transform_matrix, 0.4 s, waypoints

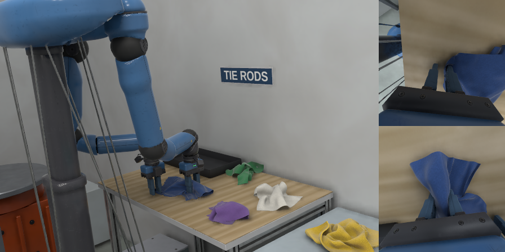R 421 -17 878, 0 0 -100, -100 0 0, 30. L 298 89 877, 0 0 -100, 100 0 0, 22. Base. Camera -632 -1452 1544, 58 78 -22, 79 -61 -9
right matrix: -0.005 -1.000 -0.003 0.421 -1.000 0.005 0.004 -0.017 -0.004 0.003 -1.000 0.878; gripper: 0.030
left matrix: 0.005 1.000 0.004 0.298 1.000 -0.005 0.000 0.089 0.000 0.004 -1.000 0.877; gripper: 0.022
base: 0.000 0.000 0.000

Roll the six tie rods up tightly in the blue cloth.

right matrix: -0.010 -1.000 -0.001 0.421 -1.000 0.010 0.003 -0.017 -0.003 0.001 -1.000 0.877; gripper: 0.027
left matrix: 0.006 1.000 0.005 0.301 1.000 -0.006 -0.001 0.093 -0.001 0.005 -1.000 0.902; gripper: 0.030
